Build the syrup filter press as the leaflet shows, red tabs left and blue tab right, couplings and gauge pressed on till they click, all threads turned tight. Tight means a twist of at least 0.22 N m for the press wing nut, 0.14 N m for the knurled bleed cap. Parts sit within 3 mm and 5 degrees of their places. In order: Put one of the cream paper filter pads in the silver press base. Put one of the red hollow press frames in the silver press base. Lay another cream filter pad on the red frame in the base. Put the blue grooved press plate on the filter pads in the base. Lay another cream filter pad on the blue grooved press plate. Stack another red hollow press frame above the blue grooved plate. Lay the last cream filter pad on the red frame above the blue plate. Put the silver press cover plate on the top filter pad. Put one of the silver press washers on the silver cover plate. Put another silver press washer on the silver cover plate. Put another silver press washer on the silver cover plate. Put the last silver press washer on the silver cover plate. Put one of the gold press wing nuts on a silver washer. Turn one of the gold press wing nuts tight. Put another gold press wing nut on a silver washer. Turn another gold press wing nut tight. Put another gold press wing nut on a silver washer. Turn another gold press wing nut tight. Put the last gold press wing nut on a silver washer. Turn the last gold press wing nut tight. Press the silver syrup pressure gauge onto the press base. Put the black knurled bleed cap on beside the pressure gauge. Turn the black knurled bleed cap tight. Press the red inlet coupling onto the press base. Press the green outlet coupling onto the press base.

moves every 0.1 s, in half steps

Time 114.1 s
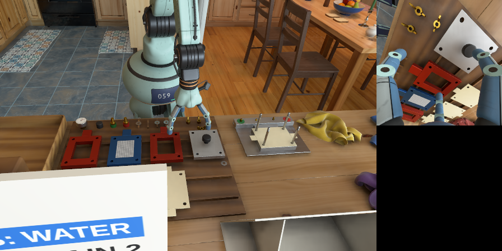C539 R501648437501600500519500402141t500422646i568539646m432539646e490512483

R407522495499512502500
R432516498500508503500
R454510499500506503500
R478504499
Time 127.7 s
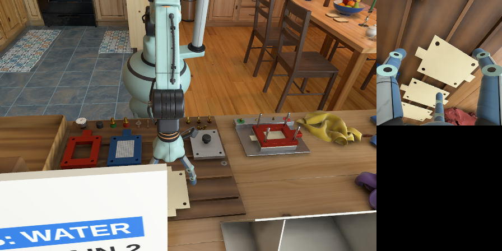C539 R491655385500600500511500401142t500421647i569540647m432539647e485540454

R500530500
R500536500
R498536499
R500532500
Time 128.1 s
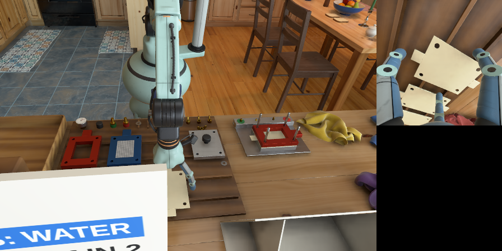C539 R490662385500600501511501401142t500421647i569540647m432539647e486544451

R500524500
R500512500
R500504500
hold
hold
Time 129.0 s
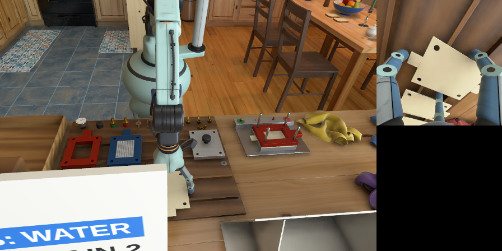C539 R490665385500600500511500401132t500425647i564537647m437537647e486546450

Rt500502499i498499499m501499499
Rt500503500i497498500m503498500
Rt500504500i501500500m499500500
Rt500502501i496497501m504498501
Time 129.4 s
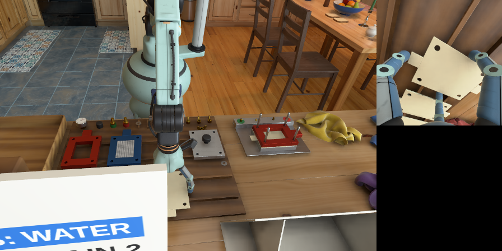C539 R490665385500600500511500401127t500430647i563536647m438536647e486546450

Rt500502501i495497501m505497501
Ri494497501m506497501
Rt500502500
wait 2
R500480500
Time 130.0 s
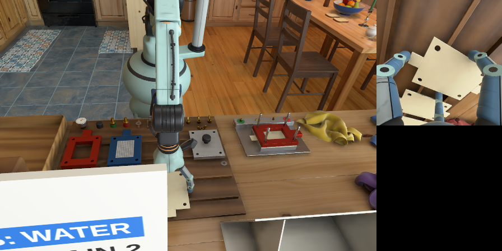C539 R490665385500600501511501401125t500430647i561534647m439534647e486546450

R502458501
R513444509500494500500
R530444519500484500500
R551454529500474500500
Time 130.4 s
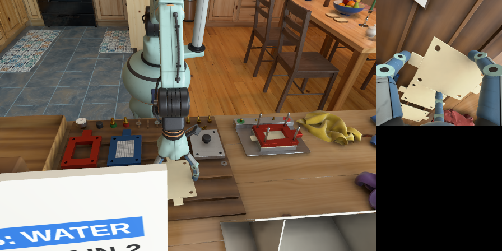C539 R495653388500600500519500402125t500430647i561534647m439534647e487538455

R566466538500468500500m505499501
R571472541500466500500
R570474543500464500500
R570474543500464500500
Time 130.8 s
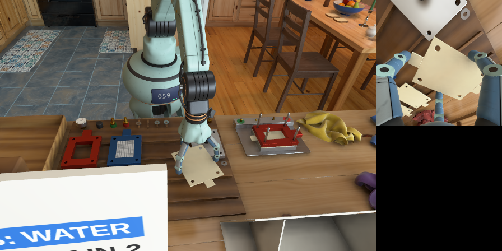C539 R510647397500600499544499410125t500430647i561534647m439535647e494531462

R573474542501464498500
R573474542503464500500
R572474544502464501500
R571474541500464500500
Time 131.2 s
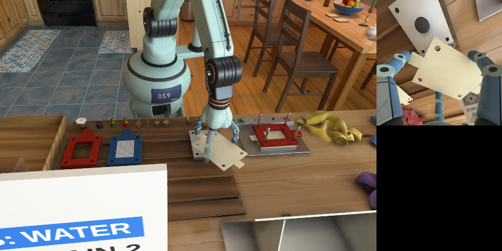C539 R526641406499600500567500426125t500430647i561534647m439535647e500526469

R570476543501466498500
R570478543501466498500
R571482541500464500500
R573488542500464500500
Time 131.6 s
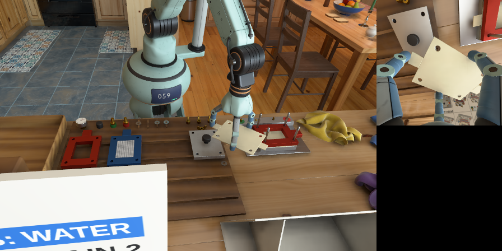C539 R542637415499600499585500447125t500430647i561534647m439535647e506523475

R573494542501464498500
R573496542501464498500
R570498543501464498500
R570500543500464500500
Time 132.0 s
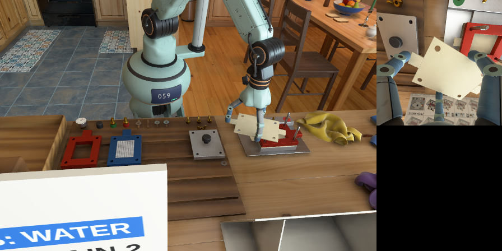C539 R558636425500600500596500471125t500430647i561534647m439535647e512523479

R571500541500466500500
R573500542501466498500
R570502543501464498500
R565502539501466498500
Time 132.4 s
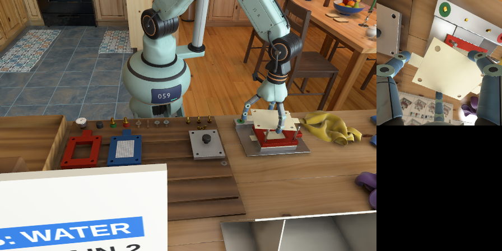C539 R573637434500600500600500498125t500430647i561534647m439535647e520525482

R559504535501472498500
R543512526500480500500
R524518515500488500500
R511512505
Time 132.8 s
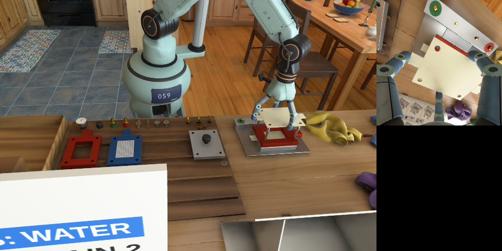C539 R582639439500600500599500511125t500430647i561534647m439535647e525528484

R502504501501498498500
hold
hold
R498506499
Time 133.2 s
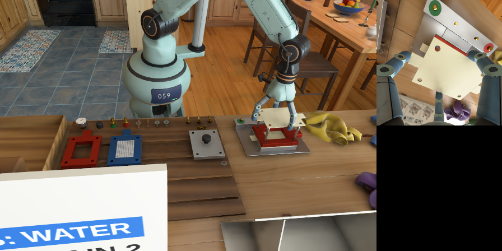C539 R582639439500600500599500512125t500430647i561535647m439535647e525528484

R498512499
R500512500
R501510498i495499501
R500512500
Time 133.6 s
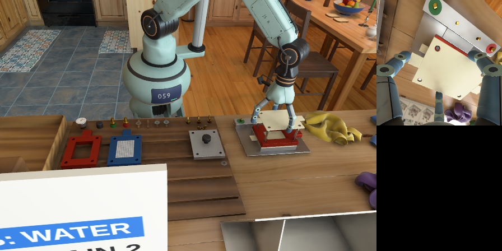C539 R582642439500600501599500512125t500430647i561535647m439535647e526529483

R500512500
R500508500
hold
hold
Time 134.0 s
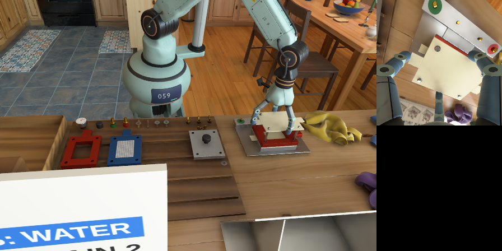C539 R582644439500600501599500512125t500430647i561535647m439535647e526530482

R500514500
R500530500
R500538500
R500540500
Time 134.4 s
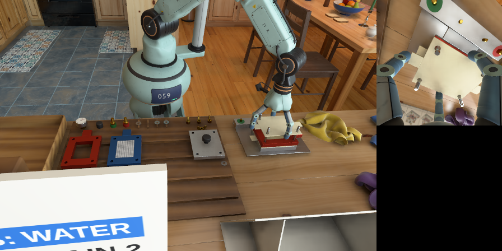C539 R582650439500600501599500512125t500430647i561535647m439535647e528532481

R500540500497500500500
R500538500
R500530500500500500500
R500520500
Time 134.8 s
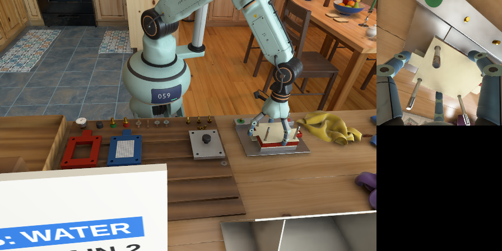C539 R582657439500600500599500512125t500430647i561535647m439535647e531537479

hold
R500502500
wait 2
Rt500501500i498499500m502499500
Rt500499500i499500500m500500501
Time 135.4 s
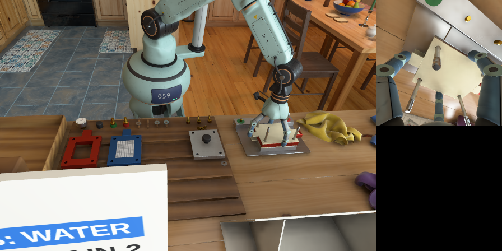C539 R582658439500600500599500512125t500430647i562535647m438535647e531537479

Rt500498500i502501500m498501500
Rt500495500i504502500m497502500
Rt500494500i506504500m495503500
Rt500495500i504503500
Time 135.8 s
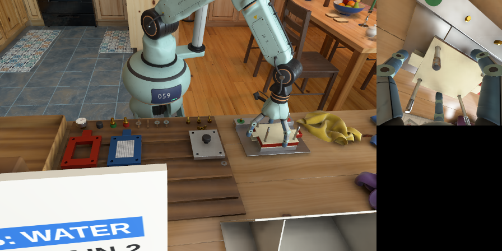C539 R582658439500600500599500512137t500424647i567538646m434538647e531537479

hold
hold
R500488500m500501500
R500462500
R499434502
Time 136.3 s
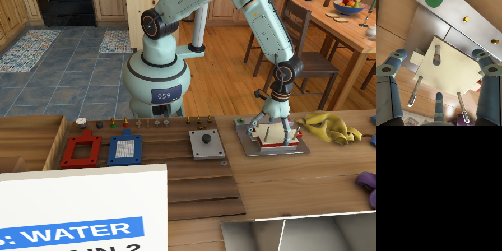C539 R582654438500600500599500512140t500422647i568539647m432539647e530535480

R497408500
R478412499500508500500
R448436497500518500500
R416468494502528501500
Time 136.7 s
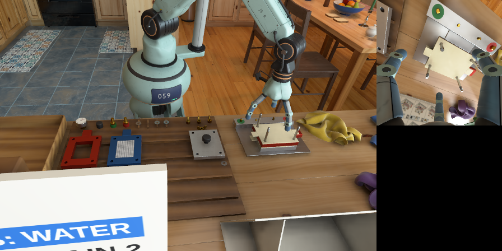C539 R576637438500600499600500505140t500423647i568539647m432539647e522524485

R391488494502538501500
R379502494502542501500
R374508494502542501500
R377514493499542502500
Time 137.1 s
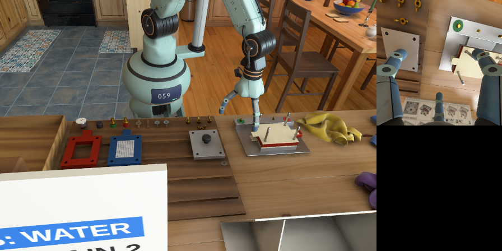C539 R551637437501600500597499476140t500423647i568539647m432539647e508516486

R377518493499542502500
R377520493500542503500
R374520494500544503500
R379520494500542503500
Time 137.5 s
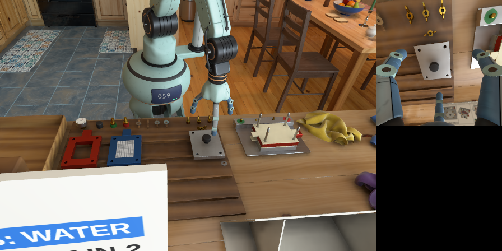C539 R523641436500600500584500445140t500423647i568539647m432539647e497512486

R380520493500542500500
R377520493499542502500
R377520493500542503500
R377520493500542503500
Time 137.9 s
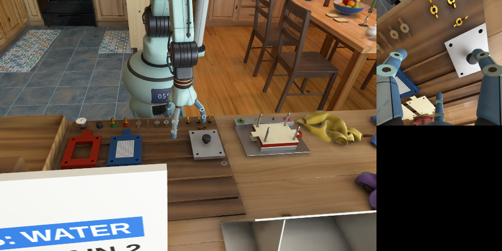C539 R497645434501600500562500422140t500423647i568539647m432539647e487511484

R377520493500542503500
R375520492499542502500
R375520492499542502500
R384520493500538503500
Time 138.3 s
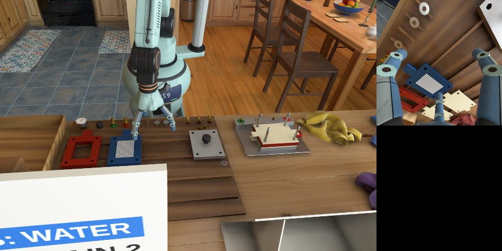C539 R469649433501600500534499406140t500423647i568539647m432539647e476513479

R399518494500534503500
R419514493500528503500
R444508496500520503500
R467506498499512502500
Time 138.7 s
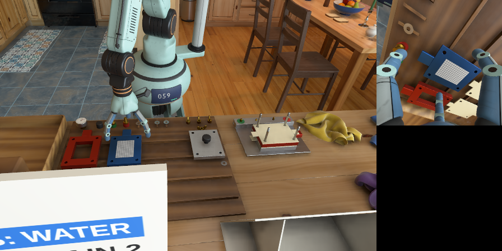C539 R451652432500600500513500401140t500423647i568539647m432539647e468516476

R487502498
hold
hold
hold
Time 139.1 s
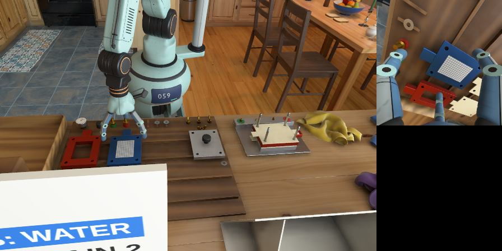C539 R449653432500600500511500401140t500423647i568539647m432539647e467516475

R500518500
R502536501
R502542501
R500540500
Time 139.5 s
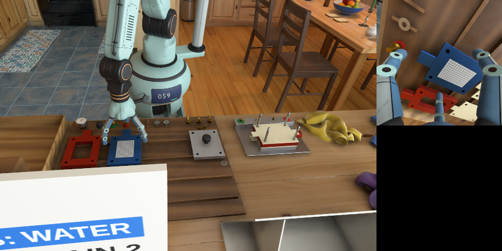C539 R450659432500600500511500401140t500423647i568539647m432539647e466520471

R500536500
R500528500
R500514500
hold
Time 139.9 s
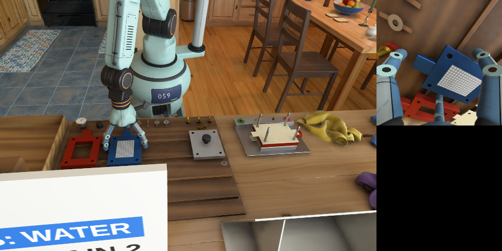C539 R450665432500600500511500401140t500423647i568539647m432539647e465524467

hold
Rt500505500i495497500m504497500
Rt500511500i489494500m510494500
Rt500511500i490494500
Rt500508499i490494499m509495499
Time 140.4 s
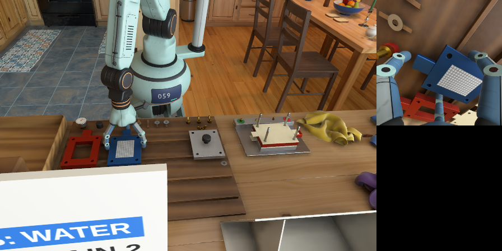C539 R450665432500600500511500401123t500432647i561535646m438535647e465524467

Rt500505499i501501500m498502500
Rt500504500
Rt500499500i494498501m506499501
R500500500t500502502i482491502m518491502
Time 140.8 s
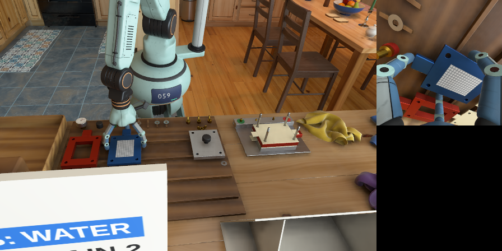C539 R450665432500600500511500401121t500437647i561535646m437536647e465524467

Rt500512502i471484500m529483501
Rt500519501i463481498m536480499
Rt500519500
Ri464484498m536484499
Rm536484498
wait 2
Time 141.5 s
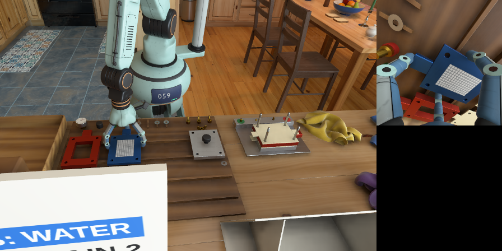C539 R450665432500600500511500401115t500438648i559531646m439532647e465524467

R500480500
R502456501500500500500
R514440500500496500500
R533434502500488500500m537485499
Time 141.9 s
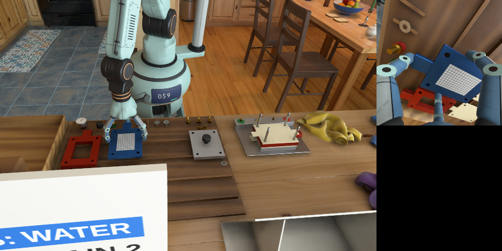C539 R452655432500600501514501401115t500438648i559530646m439531647e467519472

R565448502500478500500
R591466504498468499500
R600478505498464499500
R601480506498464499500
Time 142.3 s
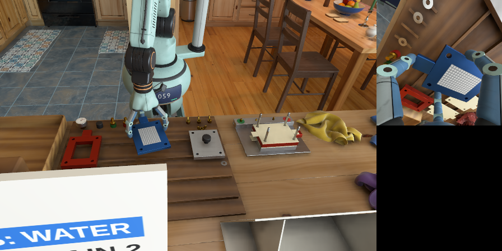C539 R471648433499600500537500407111t500442648i559528647m440530647e476513479

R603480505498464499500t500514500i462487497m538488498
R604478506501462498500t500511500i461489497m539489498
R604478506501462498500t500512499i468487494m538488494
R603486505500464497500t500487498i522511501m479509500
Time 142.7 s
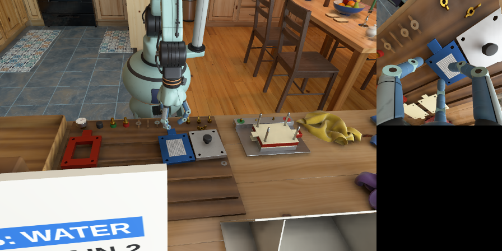C539 R493644434499600500561501421050t500456648i522515643m478518644e485511484

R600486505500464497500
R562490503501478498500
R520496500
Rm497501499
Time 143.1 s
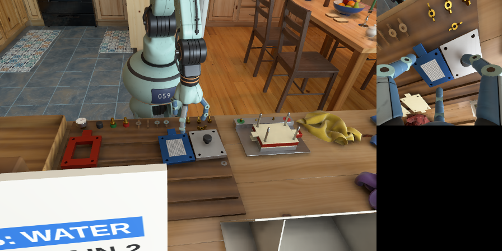C539 R504642435499600500571501429103t500440646i551529647m449530647e490511486

R498500499500500500500t500506500i498499500m501499499
R493510490500514500500t500508500i496498500m508495500
R483522476500532500500t500506500m504497500
R470536459500552500500i496498500m505497500
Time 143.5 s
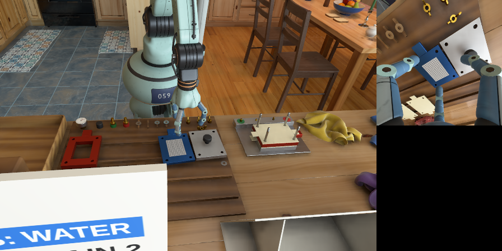C539 R502645431499600501558501419092t500447646i548528647m453527647e490512483

R463544449498566499500i496497500m503498500
R467550454498560499500i496497500
R474550467500546500500t500502500i497498500m502499500
R487544481500526500500t500504500i494497500m507496500
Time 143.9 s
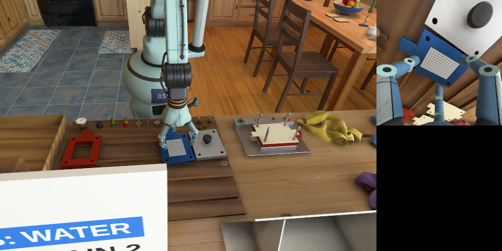C539 R495656422500600501522501402086t500448646i544525647m456525647e488521471

R495534494t500501500i499500500m501500500
R498522499t500501500
R500508500i502501500
hold
hold
